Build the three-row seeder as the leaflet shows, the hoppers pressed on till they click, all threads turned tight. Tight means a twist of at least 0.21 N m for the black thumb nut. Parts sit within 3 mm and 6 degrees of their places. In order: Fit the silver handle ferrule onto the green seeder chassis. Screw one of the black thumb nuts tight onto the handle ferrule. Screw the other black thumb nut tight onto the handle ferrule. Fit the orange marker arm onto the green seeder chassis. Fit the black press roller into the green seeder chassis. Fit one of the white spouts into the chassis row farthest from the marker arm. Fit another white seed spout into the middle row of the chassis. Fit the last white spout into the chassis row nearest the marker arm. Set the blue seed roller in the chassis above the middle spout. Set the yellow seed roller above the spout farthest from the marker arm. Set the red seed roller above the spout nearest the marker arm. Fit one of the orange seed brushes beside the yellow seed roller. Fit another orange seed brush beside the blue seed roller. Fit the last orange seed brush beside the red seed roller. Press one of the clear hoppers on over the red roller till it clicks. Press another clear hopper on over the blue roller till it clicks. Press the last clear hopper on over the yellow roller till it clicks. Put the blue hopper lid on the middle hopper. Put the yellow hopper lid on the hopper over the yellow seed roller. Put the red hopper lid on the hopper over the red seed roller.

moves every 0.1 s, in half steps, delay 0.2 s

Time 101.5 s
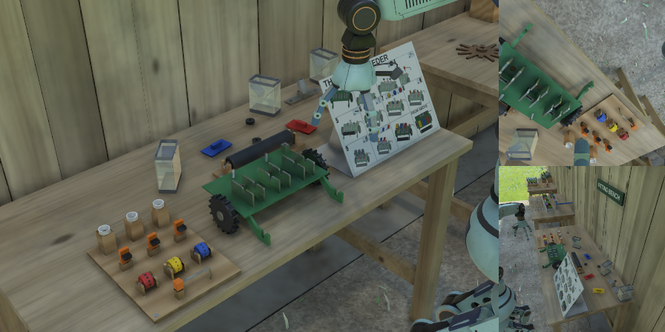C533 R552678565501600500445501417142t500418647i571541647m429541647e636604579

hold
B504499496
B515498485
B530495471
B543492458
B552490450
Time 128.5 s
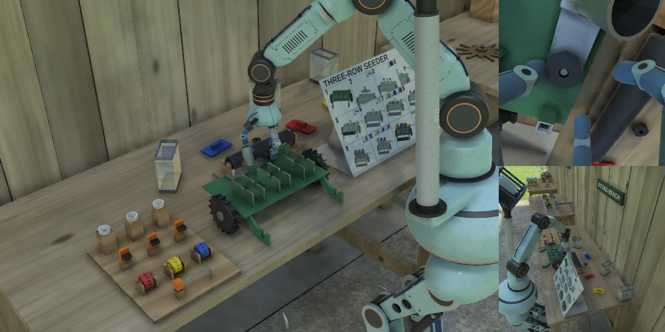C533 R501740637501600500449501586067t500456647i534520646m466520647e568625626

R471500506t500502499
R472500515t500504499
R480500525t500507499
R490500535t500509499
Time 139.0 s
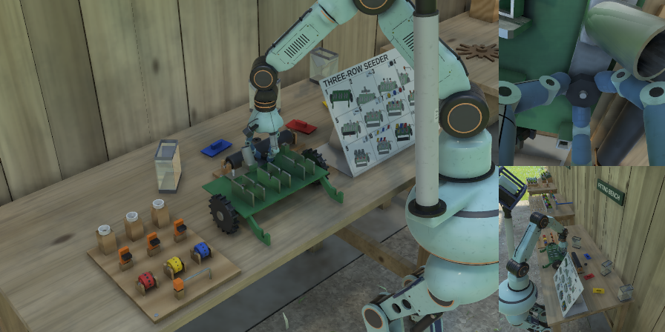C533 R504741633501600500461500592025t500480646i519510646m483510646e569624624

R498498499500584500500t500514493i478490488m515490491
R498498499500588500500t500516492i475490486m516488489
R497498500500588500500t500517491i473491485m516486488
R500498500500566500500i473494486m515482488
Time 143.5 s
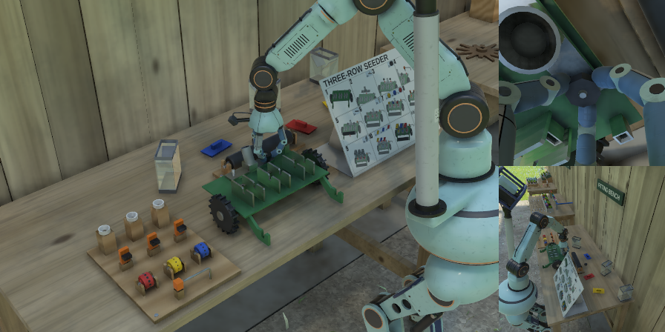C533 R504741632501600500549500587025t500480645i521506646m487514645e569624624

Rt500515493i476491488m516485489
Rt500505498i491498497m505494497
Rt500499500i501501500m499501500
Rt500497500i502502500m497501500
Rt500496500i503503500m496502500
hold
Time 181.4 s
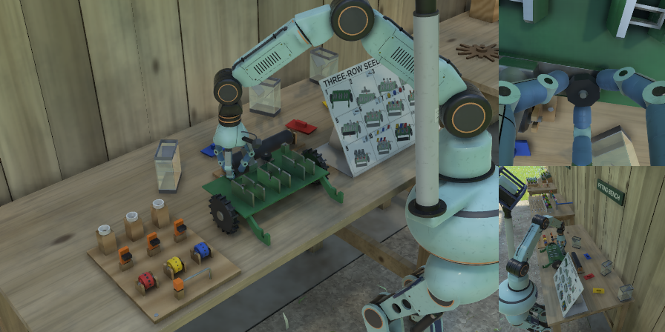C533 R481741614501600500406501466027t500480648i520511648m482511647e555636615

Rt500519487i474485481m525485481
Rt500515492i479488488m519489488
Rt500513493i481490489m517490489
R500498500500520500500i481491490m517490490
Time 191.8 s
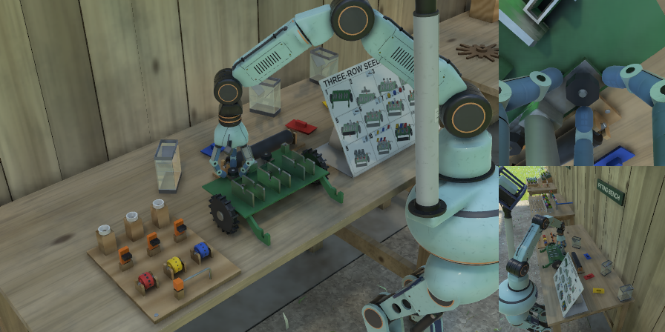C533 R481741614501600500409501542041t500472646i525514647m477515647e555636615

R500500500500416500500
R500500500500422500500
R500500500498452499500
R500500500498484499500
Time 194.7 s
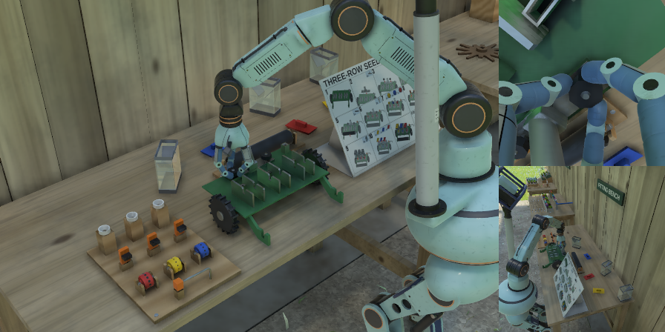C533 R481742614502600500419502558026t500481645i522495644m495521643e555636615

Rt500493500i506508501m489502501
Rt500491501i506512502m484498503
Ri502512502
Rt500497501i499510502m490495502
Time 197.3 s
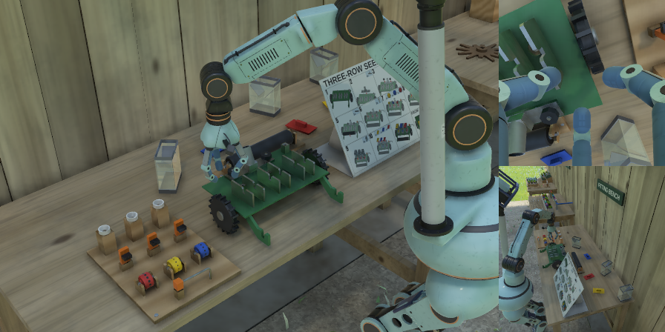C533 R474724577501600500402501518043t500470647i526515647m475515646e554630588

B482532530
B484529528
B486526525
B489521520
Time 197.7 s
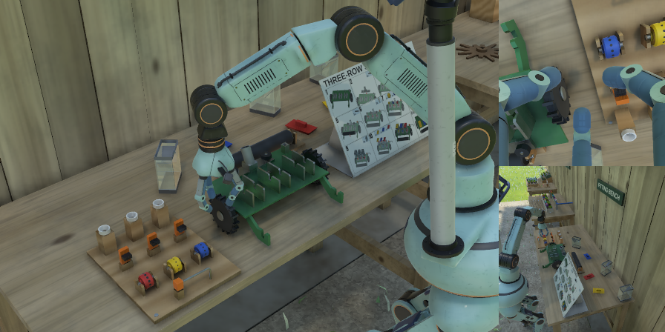C533 R473724545501600500400501507043t500470647i526515647m475515646e551630567

B491516515
B495509509
B498504504
hold
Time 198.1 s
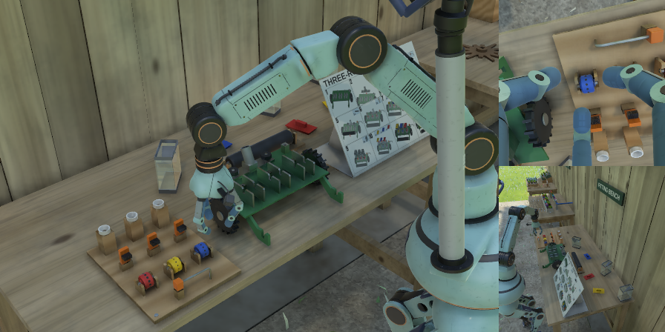C533 R473724533501600501400501504043t500470647i526515647m475515646e550630555

hold
hold
hold
R473522480498510501500
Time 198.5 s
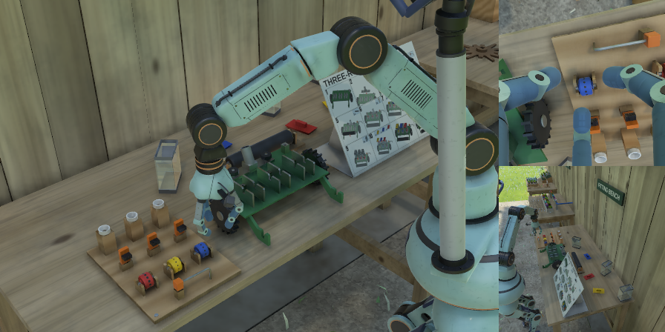C533 R473724533501600500400501503043t500470647i526515647m475515646e550630555

R445544462497522503500
R428562448498530504500
R422566443497532505500
R431558448497528505500
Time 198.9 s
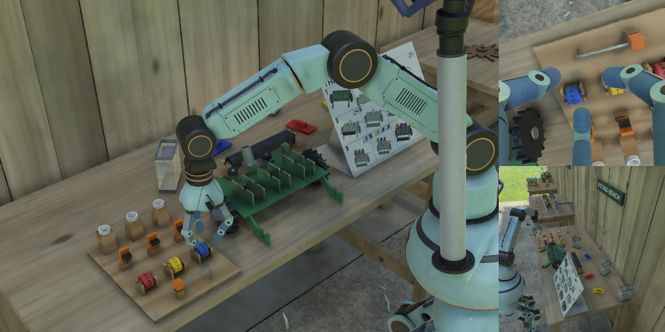C533 R463732526500600499402500518043t500470647i526515647m475515646e541640550

R448544462497522505500
R471524480498514504500
R489508493
R499500498498500501500
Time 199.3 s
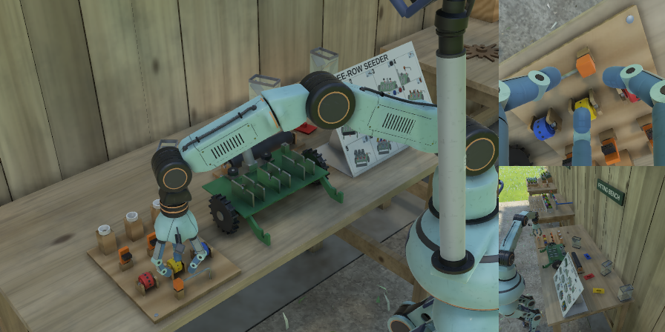C533 R451742518497600498406498534043t500470647i526515647m475515646e533656545

hold
hold
R497524497
R496546495
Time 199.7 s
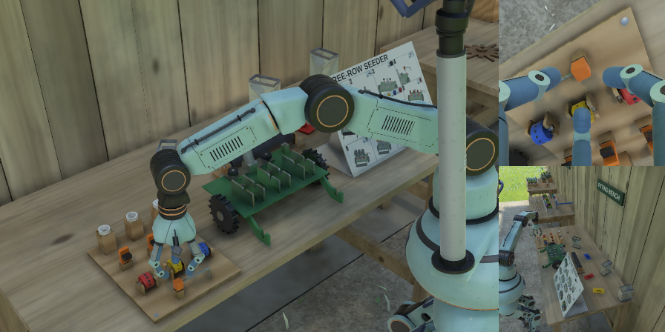C533 R451742517496600497406498534043t500470647i526515647m475515646e533656545

R497552497500502500500
R499544498
R500526500
hold
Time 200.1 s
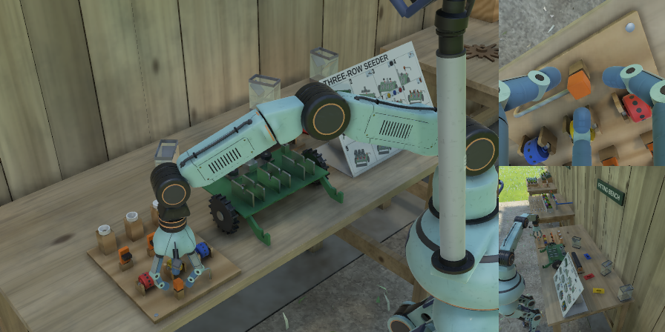C533 R450752517497600497406498535043t500470647i526515647m475515646e531662544

hold
hold
Rt500512500i490494500m510494500
hold
Rt500512500i489494500m510494500
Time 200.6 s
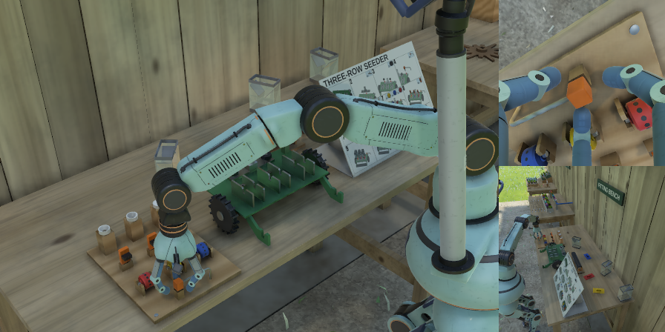C533 R450753517496600497406498535039t500473647i524514647m476514647e531662544

Rt500511500i489494500m510494500
Rt500504498i495497497m505497497
Rt500507495i492495494m510493493
R500502500t500512492i488493490m516489488
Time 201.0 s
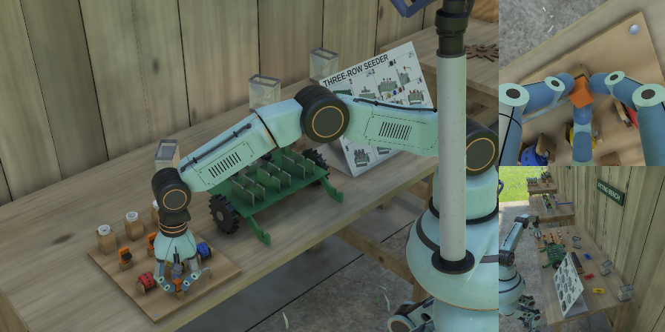C533 R450752517496600497406498535017t500484648i513507647m485510648e531662544

Rt500508496i494497496m510492494
Ri495498498m509493495
hold
Rm508492495
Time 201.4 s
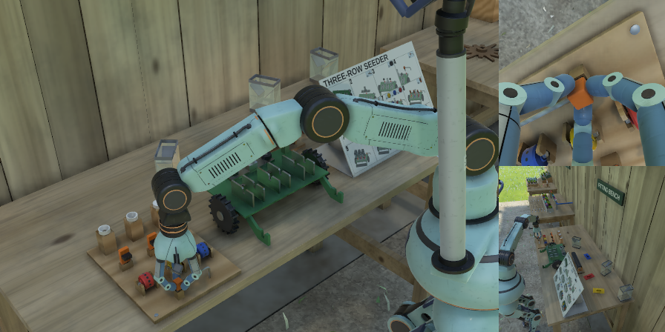C533 R451753517497600497406498535015t500484646i512506645m486509646e531662544

hold
hold
R500470500
R501438502
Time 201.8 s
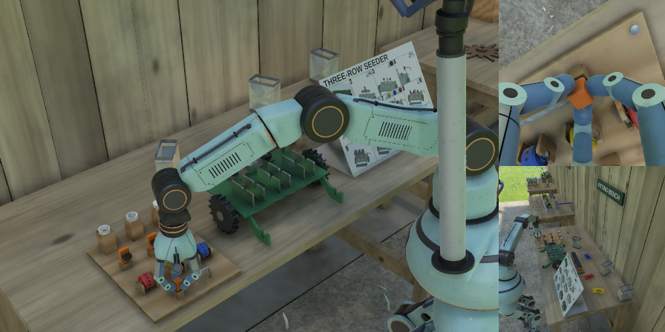C533 R450753517496600497406498535015t500484646i512506645m486509646e531662544

R509426514
R517428533t500508496i494498497m509490494
R533438569t500510495i492497496m511489493
R550448599499500498500t500508497i495499498m508491495
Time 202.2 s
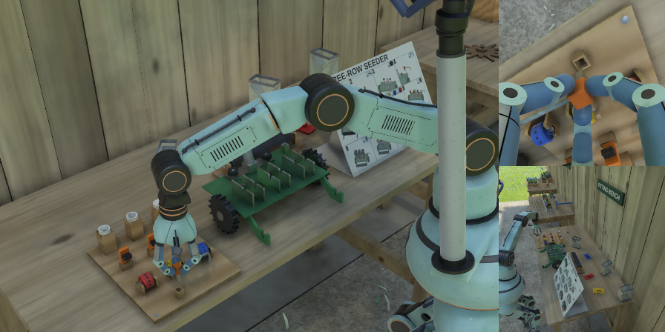C533 R452738520496600497406497535015t500484646i512506645m486509646e535652547

R557452613t500508496m509490494
R559452615t500510495i494497497m511489493
R560452616500500497500t500511494i492496496m513489492
R559456615t500512494i491496496m514488491
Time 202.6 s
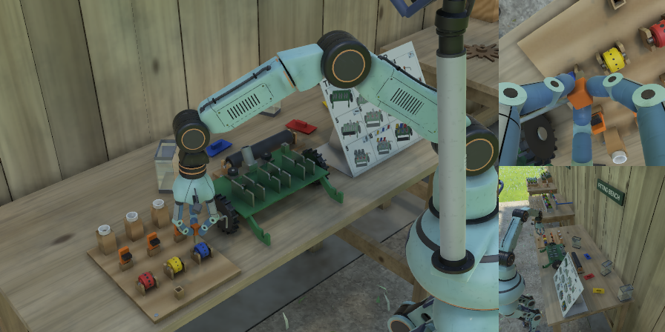C533 R464727544496600496406498535015t500484646i511507644m485509646e546633560

R560464619i492496496
R560476619500500497500
R561486624
R561496621
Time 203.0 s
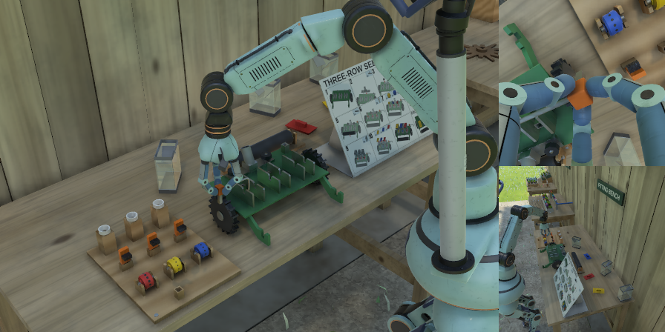C533 R478719570497600495406499535014t500484646i511507644m485509646e559622572

R564500624500500497500
R563500627
R562500625
R564502624
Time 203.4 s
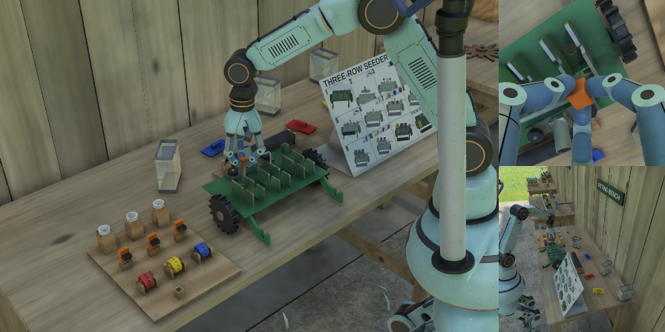C533 R492719596498600494406500535014t500484646i511507644m485509646e568617581

R561506621500502497500
R562510625i493497496m514487490
R562514622
R560518617
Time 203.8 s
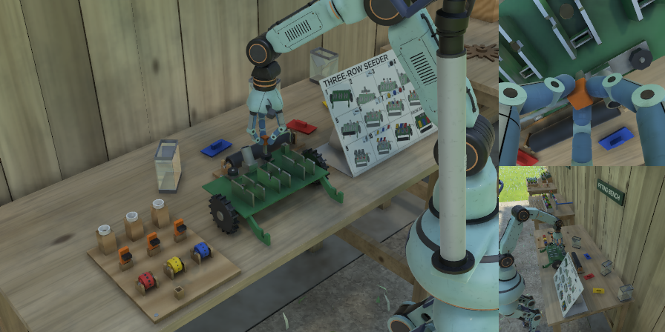C533 R506720623498600493407501536014t500484646i511507644m485509646e573616590

R546528594500500497500
R530536561i494497497
R512524527
R504506507t500510495i497499499m511488492
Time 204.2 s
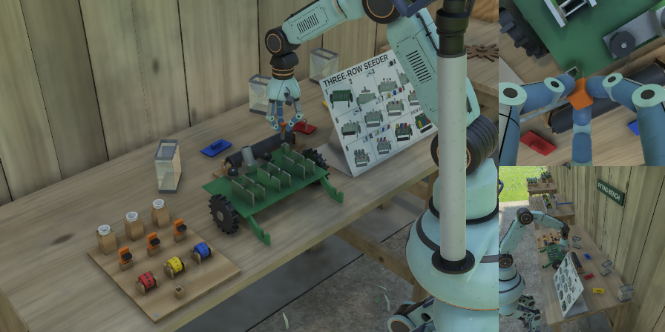C533 R517726643499600493407502536014t500484646i511507644m485509645e573620599

R500500500i498499499m510489493
Rt500509496i499500500
hold
hold
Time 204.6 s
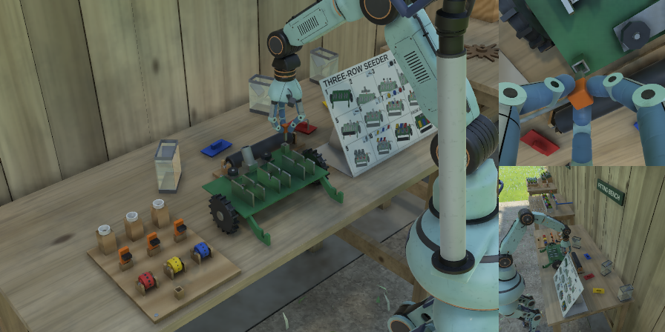C533 R517727644500600493407502536015t500484646i512507645m485509646e573620599

R500506497503494500500
R501512494506490501500
R499512496t500510495i497499499
R499510498
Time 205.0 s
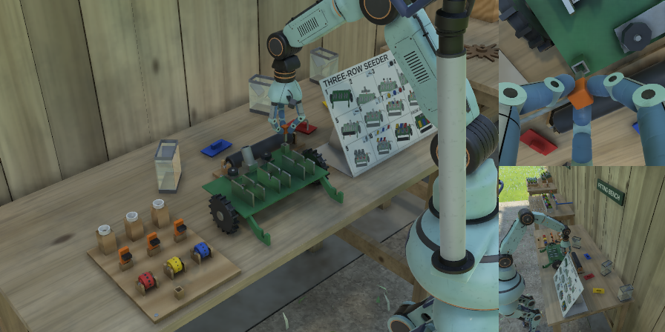C533 R517728644500600496405501531015t500484646i512507645m485509646e573620599

R500514500
R500524500i497498499m511488492
R500532500
R500536500
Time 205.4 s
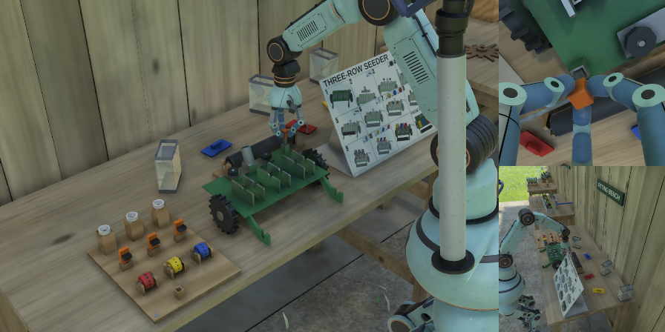C533 R517733644500600496405501532015t500484646i512507645m485509646e572621600

R500524500
hold
Rm511487492
Rt499513494i495498497m513486491
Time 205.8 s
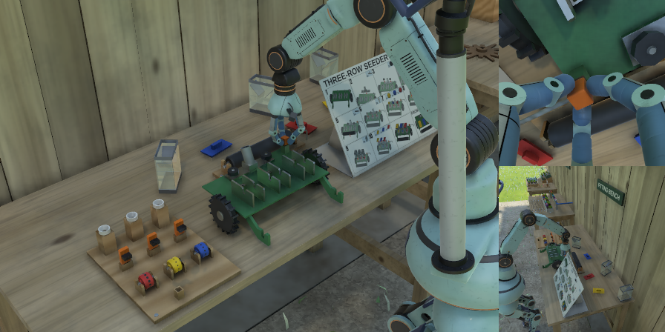C533 R517736644500600496405501532015t500484646i512507645m486508645e570623601

Rt500510495m511490493
Rt500503498i499499499m504496498
Rt500499500i501501500m499501500
Rt500497500i503502500m497501500
Rt500495500i505503501m496502500
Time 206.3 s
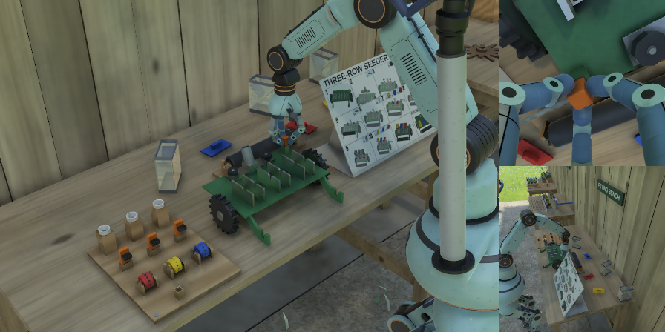C533 R517737644500600496405501532017t500483645i512507645m485509645e570623601

Rt500482500i517510501m484509500
Rt500471501i526515502m475514501
Rt500471501i528516501m475515501
hold
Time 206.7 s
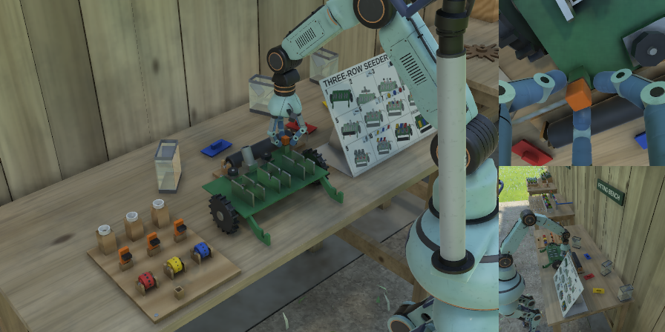C533 R517737644500600496405501532050t500465646i527515646m471517646e570623601

hold
Rt500498500m496502500
hold
R500496500m499500500
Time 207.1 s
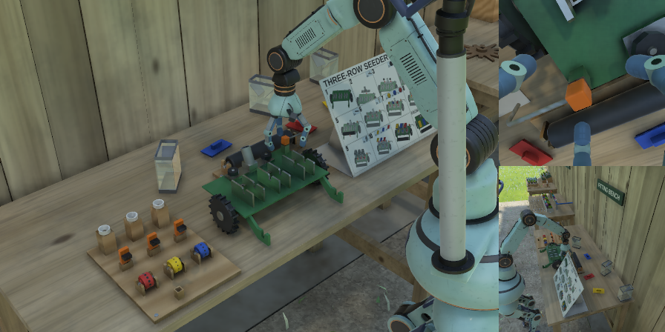C533 R517737644500600496405501532089t500447647i545526647m455527647e570623601

R500476500
R500454503
R488446517503510500500
R475452536503524500500
R457478564504544502500
